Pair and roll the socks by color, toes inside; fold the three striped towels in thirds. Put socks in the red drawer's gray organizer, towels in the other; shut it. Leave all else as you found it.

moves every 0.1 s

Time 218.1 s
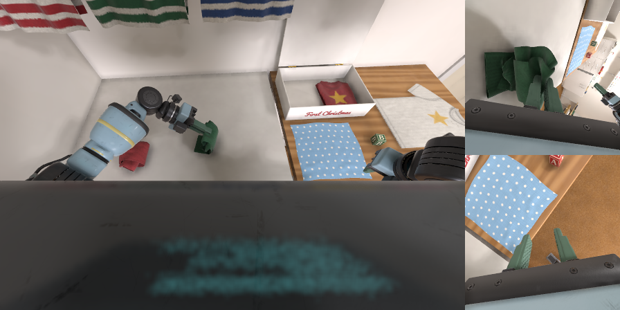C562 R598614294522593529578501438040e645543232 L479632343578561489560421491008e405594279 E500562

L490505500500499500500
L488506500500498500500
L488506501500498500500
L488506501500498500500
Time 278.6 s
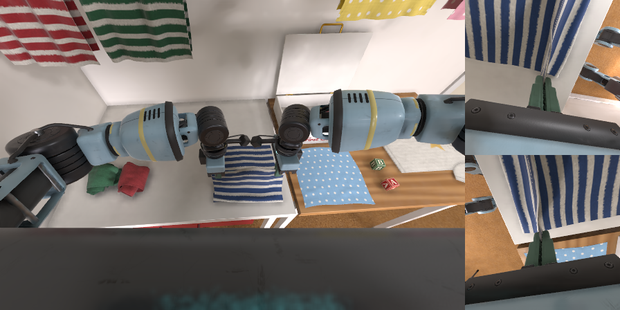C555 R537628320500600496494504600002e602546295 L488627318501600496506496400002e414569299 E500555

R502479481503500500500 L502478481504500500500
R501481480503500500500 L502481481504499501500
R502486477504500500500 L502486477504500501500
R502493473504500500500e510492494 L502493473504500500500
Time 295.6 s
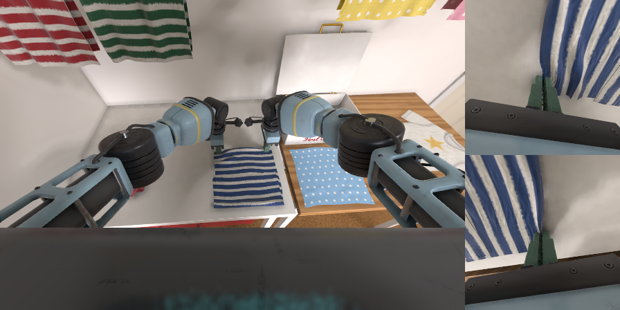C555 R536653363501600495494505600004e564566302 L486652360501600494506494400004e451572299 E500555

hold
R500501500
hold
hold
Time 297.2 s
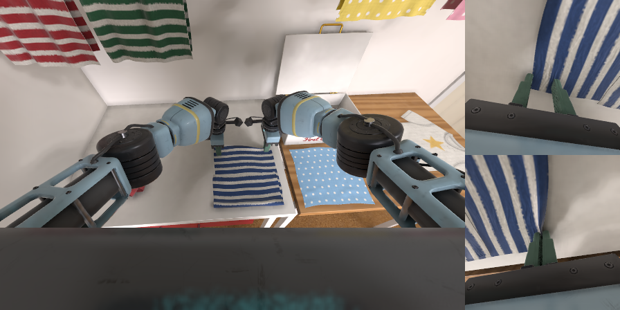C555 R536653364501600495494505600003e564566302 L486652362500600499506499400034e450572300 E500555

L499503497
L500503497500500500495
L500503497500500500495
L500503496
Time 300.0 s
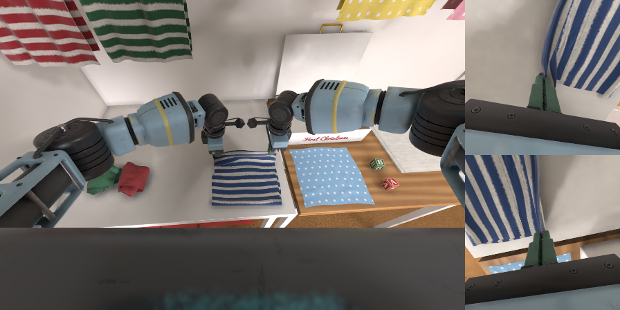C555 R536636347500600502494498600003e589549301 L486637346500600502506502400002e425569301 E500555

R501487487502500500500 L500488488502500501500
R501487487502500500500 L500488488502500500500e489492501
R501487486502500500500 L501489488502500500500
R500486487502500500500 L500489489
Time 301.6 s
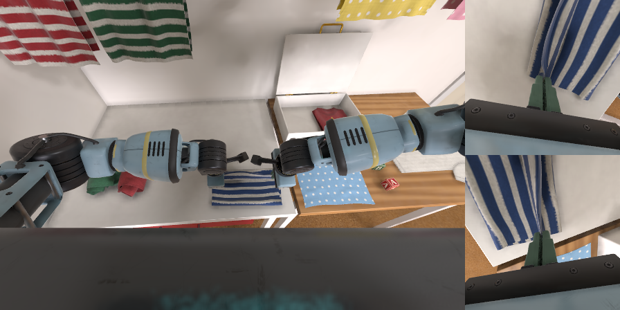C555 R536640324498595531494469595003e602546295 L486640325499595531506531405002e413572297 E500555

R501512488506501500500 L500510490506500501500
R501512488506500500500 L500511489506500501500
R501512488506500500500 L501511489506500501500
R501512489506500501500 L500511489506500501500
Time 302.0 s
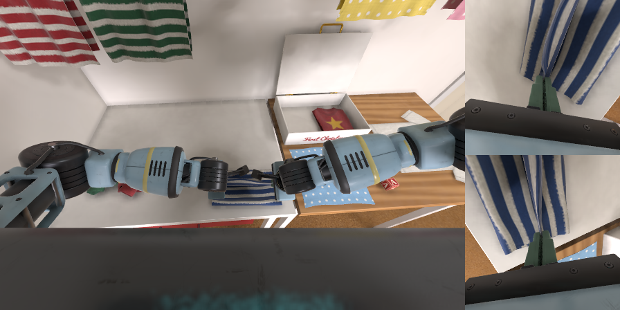C555 R536645319498592539495461592003e603552294 L486645320497592539506539408002e413576295 E500555

R501512488506500500500 L500510490506500500500
R501512488506500500500 L500510490505500500500
R500511489506500500500 L500510490505500501500e503506497
R501507494 L500506494
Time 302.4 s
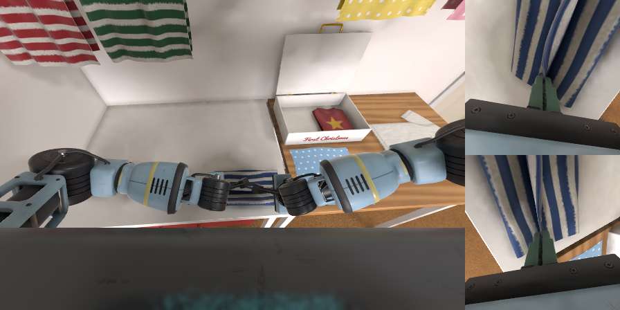C555 R536649315497589546495454589003e603559292 L486649316497589545506546411002e414580294 E500555

L500502498
L499501500500500500500
R500500500 L499501500
hold
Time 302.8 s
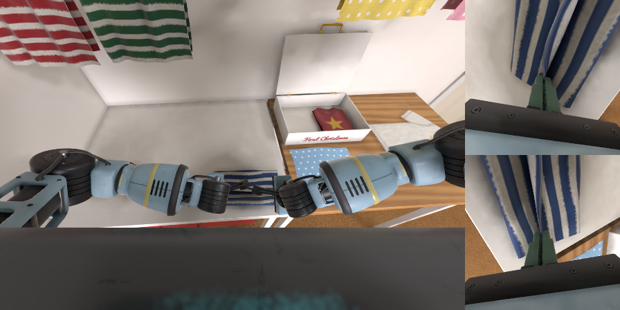C555 R537650314497588547495453588003e603560292 L486649316497588547506547412002e414580294 E500555

R500499499500500500521 L500500499500500500522
R501498496498500500500 L500499495498500500500
R501497492496500500500 L500497491496500500500
R500497489494500500500 L501497488494500500500
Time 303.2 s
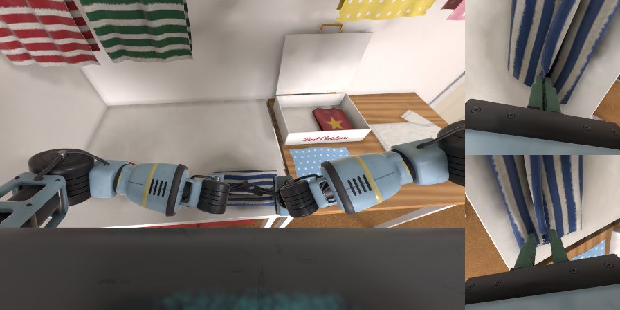C555 R537649312497590543495457590024e604559292 L486648313497590543505543410002e414580293 E500555

R500498488493500499500 L501498487493500500500
R500498487493500499500e498493503 L501499487492500499500
R500499487492500500500 L501499487492500499500
R501499487492500500500 L501499487492500499500
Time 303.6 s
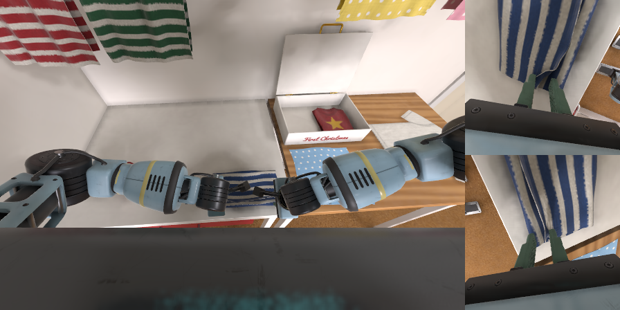C555 R537648306498594533495467594024e604556292 L487648307498595533506533406024e413580293 E500555

R501498488493500499500 L502498488493500500500
R501495490495500499500 L502495491495500500500
R500492494497500500500 L501491494497500500500
R500490496498500500500 L500489496
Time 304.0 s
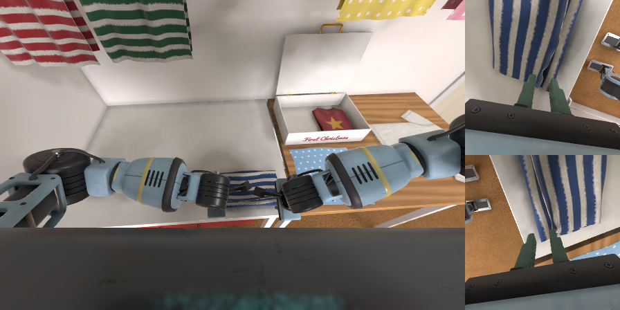C555 R537646303499596527494473596024e605554293 L487645304498596526506526404024e413580293 E500555

R500489497 L500489496499500500500
R501489496499500500500 L500490497499500500500
R501490496499500500500 L500489497499500500500
R501490497499500500500 L501489496498500500500e499493504
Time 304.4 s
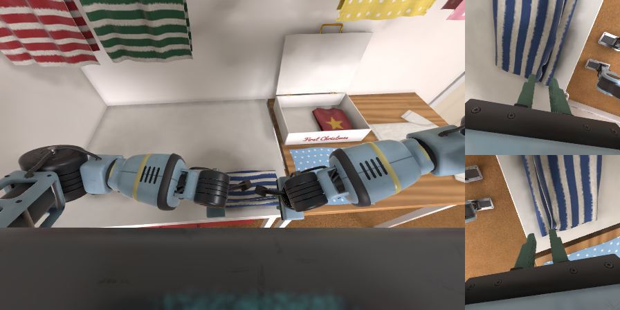C555 R537641301499597525494475597024e606552292 L487640302498597525505525403024e412578294 E500555

R500490497499500500500 L501490497e500493504
R500494498 L500494498
R500498499
hold
hold
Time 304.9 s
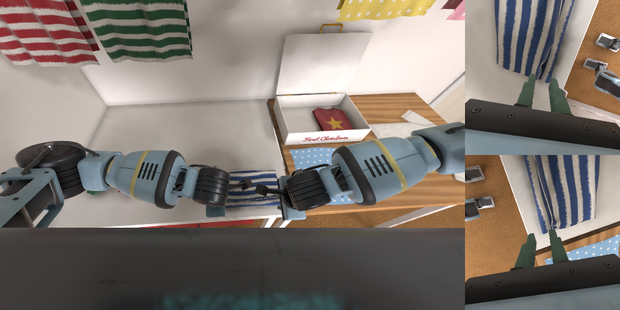C555 R537639300499597524495475597024e607550292 L487638302498597524505524403024e412576295 E500555

hold
B500504500
B500510500
B500517500
L498500500500500499500 B500523500
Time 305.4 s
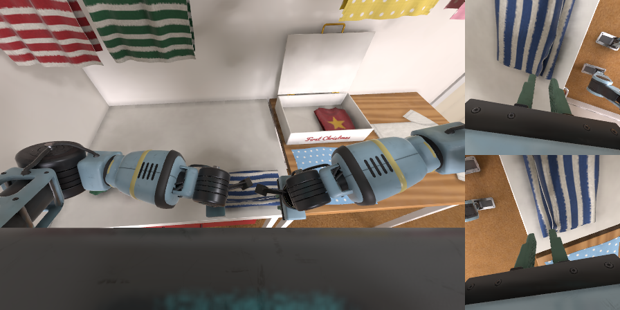C555 R537639300498597525494475597024e606550292 L487638302498597524506524403024e412576295 E500555

B500528500
B500532501
B500534501
B500534500
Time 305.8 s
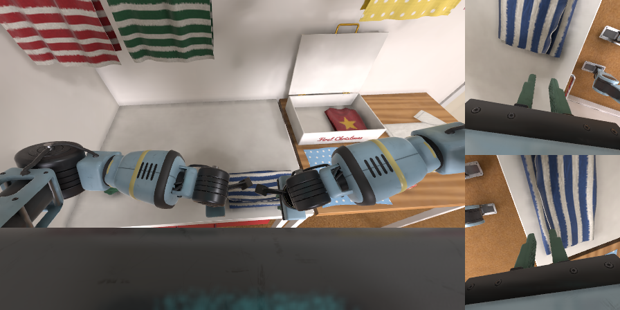C555 R537639300499597525494475597024e607550292 L487638302499597524506524403024e412576295 E500555

B500533500
B500531500
B500527500
B500522500
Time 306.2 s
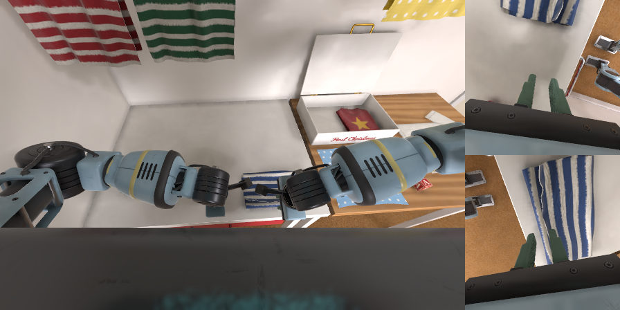C555 R538639300499597524494475597024e607550292 L487638302499597524506524403024e412576295 E500555

B500516501
R501500500 B500509501
hold
hold
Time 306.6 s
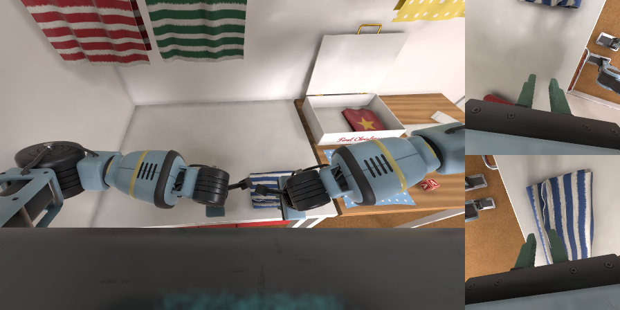C555 R538639300499597524495475597024e607550292 L487638302499597524506524403024e412576295 E500555

R496493510507500501520 L497493509507500501520 B500500500
R489486520513500501500 L491486518513500501500
R485483523516500501500 L487483521516500501500
R486484523516500501500 L488484520516500501500
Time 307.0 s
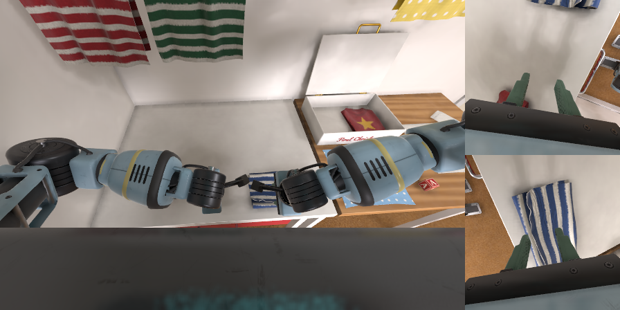C555 R534634307498592539495461592044e604550294 L484633308498592539505539408044e410573296 E500555

R488484523516500501500 L490483520516500501500
R488483524516500501500 L490483521516500501500
R488483523516500501500e487499507 L488482521516500501500
R487482523516501501500e486499507 L489482520516500501500
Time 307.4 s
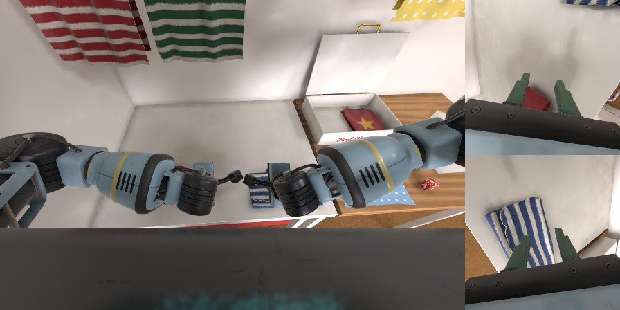C555 R528627317496580560495440580044e599550296 L479626317497580559505560420044e406570296 E500555

R488482523516501501500e486500506 L489483520516500502500
R488482522516500501500 L489482521516500502500
R488483522516500501500 L489482519516500501500
R487482522516500501500 L489481519516500501500
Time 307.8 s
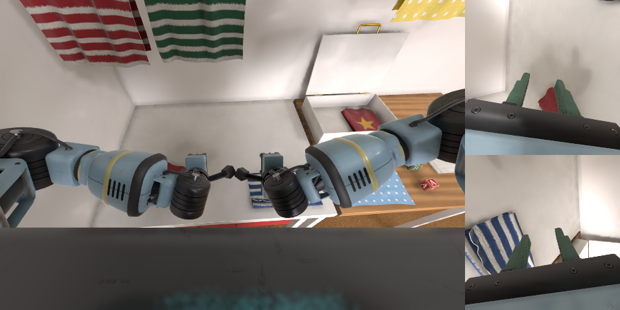C555 R523619327496564577497423564044e594551299 L475618325496564577504577436044e403567296 E500555

R487482522516500501500 L489481520516500501500e494491501
R488483520515500501500 L490483518515501501500
R493489512510500501500 L494489511509501501500
hold
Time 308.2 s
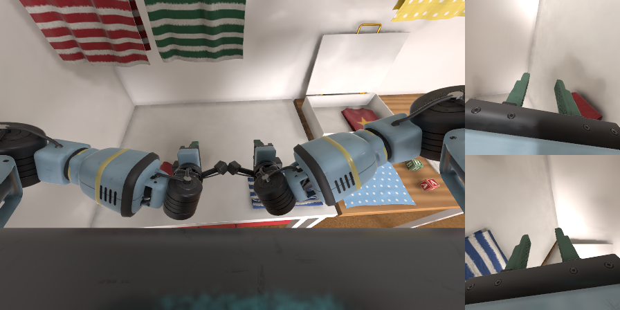C555 R518612335495547588498412547044e589551300 L471611332496548588502588452044e401564295 E500555

hold
L500501500500499500500
L500501500
L500500500500500500500
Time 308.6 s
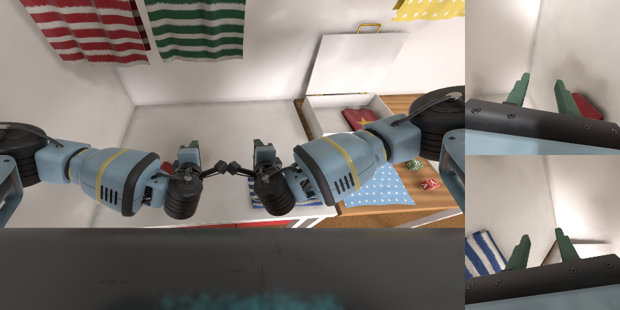C555 R518612335495547588498412547044e589551301 L471611332495547588503588453044e401564296 E500555

hold
B500497500
B501491500
B502483500
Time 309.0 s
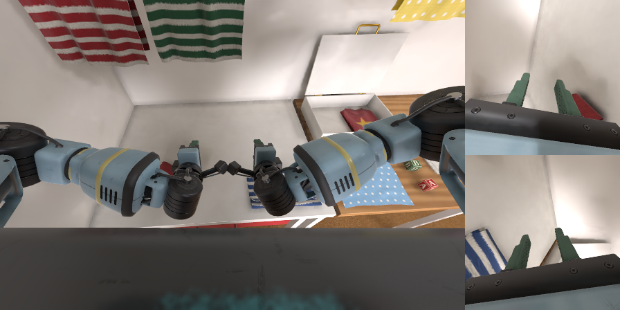C555 R519612335495547588498412547044e589552301 L471611332495547588503588453044e402564296 E500555

B503477500
B503472500
B504469500
B504467500
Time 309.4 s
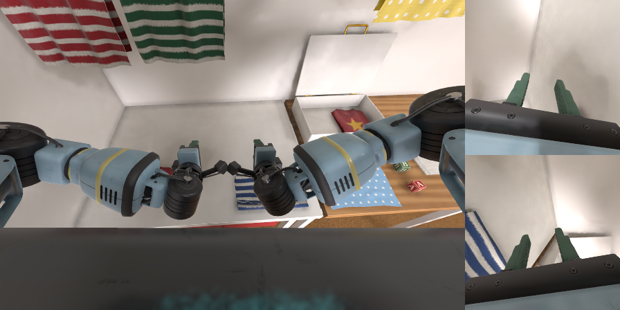C555 R518612335495547588498412547044e587552300 L471611332495547588502588453044e399564295 E500555

B504466500
B504466500
B504468500
B503472500
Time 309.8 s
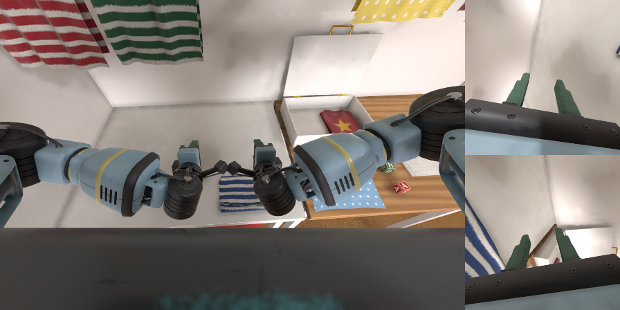C555 R518613335495547588498412547044e587551300 L471611332495547588502588453044e399564295 E500555

B503477500
B502483500
B501489500
hold
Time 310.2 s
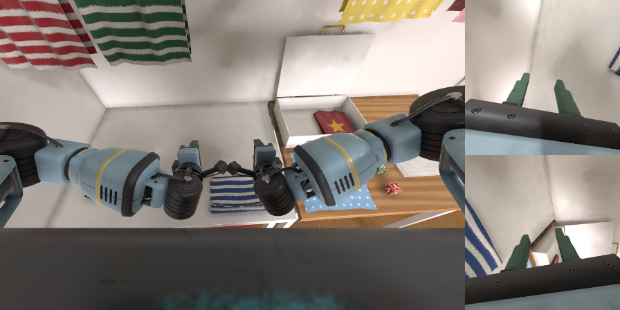C555 R518613335495547588498412547044e588551300 L471611332495547588502588453044e400564295 E500555

hold
hold
hold
hold
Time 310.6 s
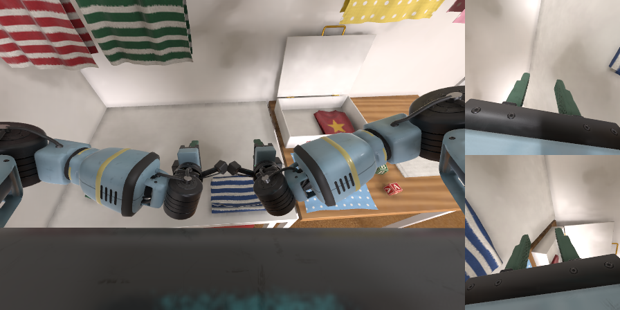C555 R518612335495547588498412547044e589551300 L471611332495547588502588453044e401564296 E500555

hold
hold
hold
Re504507497
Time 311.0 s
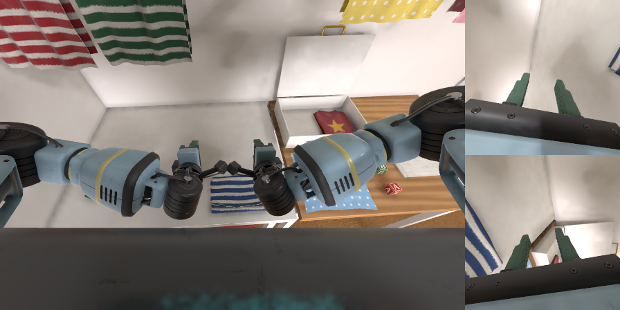C555 R518612335495547588498412547044e589552301 L471611332495547588502588453044e401564296 E500555

Re511520493
Re515530489
Re515533486
Re513531484
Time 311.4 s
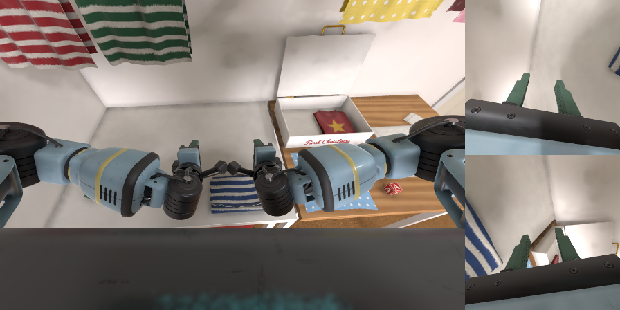C555 R518612335495547588498412547044e594562296 L471611332495547588502588453044e401564296 E500555

Re511531484
Re509532483
Re507531482
Re505530481
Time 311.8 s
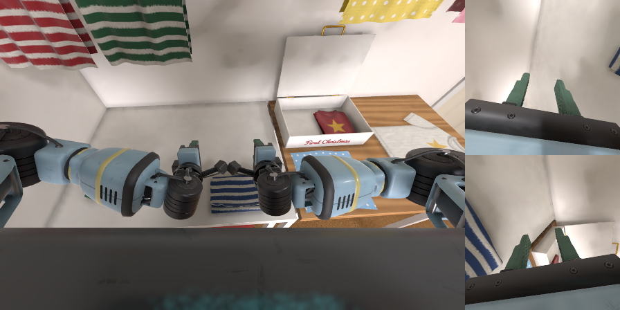C555 R518612335495547588498412547044e598576289 L471611332495547588502588453044e401564296 E500555

Re504530480
Re502529480
R500499501e500528479
R500500500e498528478
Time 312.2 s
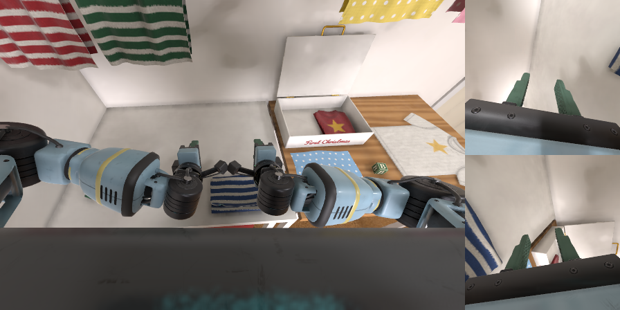C555 R518612335495547588498412547044e598588280 L471611332495547588502588453044e401564296 E500555

Re496528477
Re494527476
Re492526476
R495497503503500500500e488523481 L495497502503500500500
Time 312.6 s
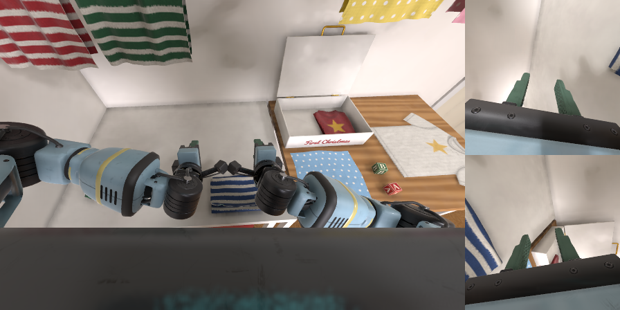C555 R518612335495547588498412547044e596600270 L471611332495547588502588453044e401564296 E500555

R483488509510500500500e480516494 L482488508510500501500
R471480514516500501500e473508506 L471479514516500501500
R466477515518500501500e470503511 L466477515518500501500
R466477515518500501500e470501512 L466477514518500501500
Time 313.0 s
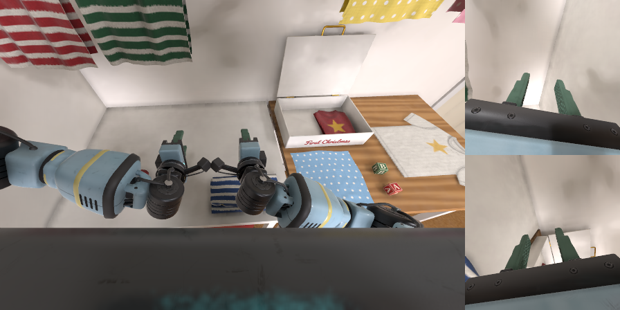C555 R508605340495529596498404529044e585604271 L461604337495529596502596471044e392560292 E500555

R467477515518500501500e470500512 L467477514518500501500
R467477514518500501500e470498512 L467477514518500502500
R467477513518500501500 L467477514518500502500
R467476513518500501500 L467476514518500501500
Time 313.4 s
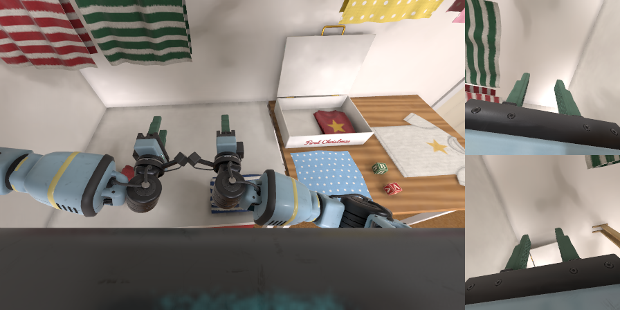C555 R492594347495499600500400499044e572603276 L445593344494499600500600501044e382556285 E500555

R468477513517500501500 L467477513517501501500e477501477
R467477513517500501500 L467477512518500501500
R467478513518500501500 L466478511518500501500
R471478513518499501500 L471478512518500502500
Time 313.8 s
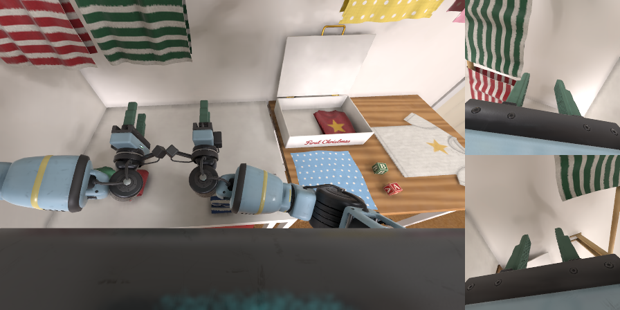C555 R478584352495473596501404473044e557600281 L430583350495473596499596527044e373556277 E500555

R480480513516499501500e477484511 L480480513516500502500
R486481513515500501500e481484511 L489481513516500501500
R489482513515500501500 L492481513516500500500
R490484513515500501500 L492484512515500501500
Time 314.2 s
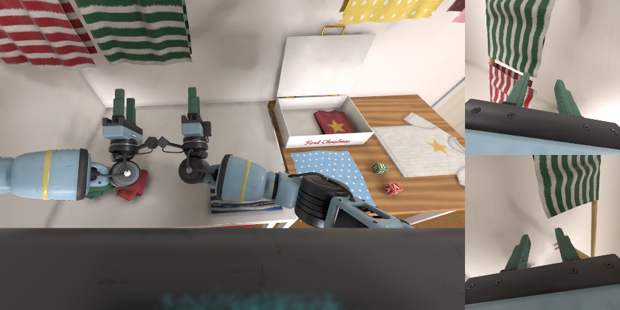C555 R472577357495454588502411454044e548594285 L426576355495453588497588547044e373556277 E500555

R489482512516500501500 L491482512515500501500
R489483512516500501500 L492482512515500501500e510500510
R489483512515500501500 L492482512516500501500e511500511
R491485510513500501500 L493485510514500501500
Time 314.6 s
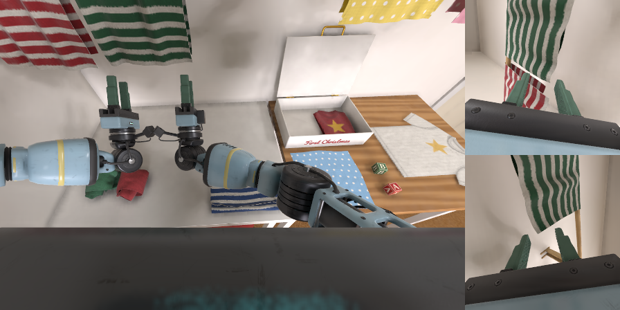C555 R467569363496432573504427432044e536586287 L421567361496432573496573568044e377557281 E500555

R495494505 L496494505
R499498501
R501500500500500500500
L500500500500500500500
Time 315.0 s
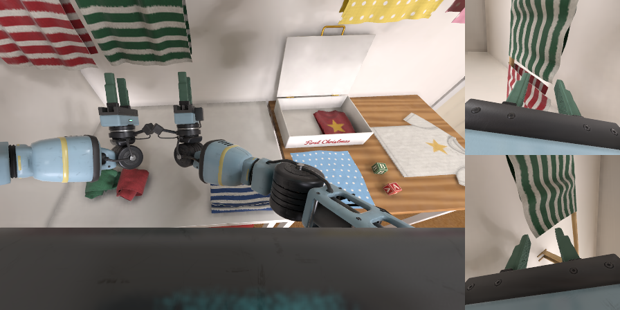C555 R466568364496429570504429429044e531584287 L421566361496429571496571571044e378557282 E500555

hold
hold
hold
hold
R500498500e503502503 L500498500
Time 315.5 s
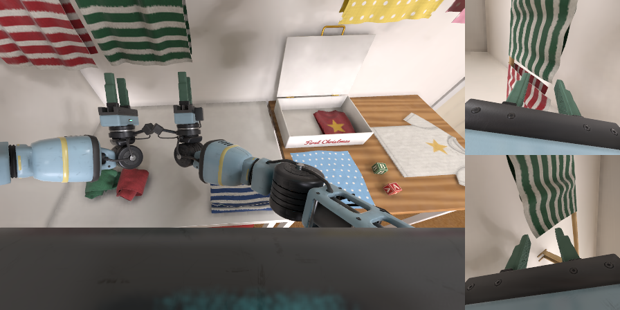C555 R466568364496429571504429429044e531584287 L421566361496429570496571571044e379557282 E500555

Re507507507 Le496502500
R500498500e510512510 Le493505500
Re511516512 L500498500e491508500
Re511518513 L500497500e490510499
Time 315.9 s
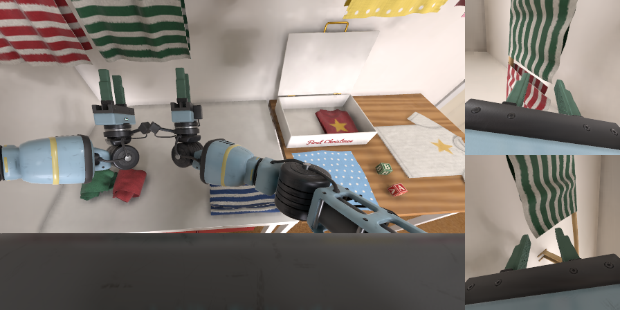C555 R466562361496430571504429430044e535584287 L421561358496429571496571570044e376555278 E500555

R500499499e510519512 Le490512499
Re509519512 L499498500e491512498
R500499500e507518510 L500499500e492512498
Re505516508 Le493512498
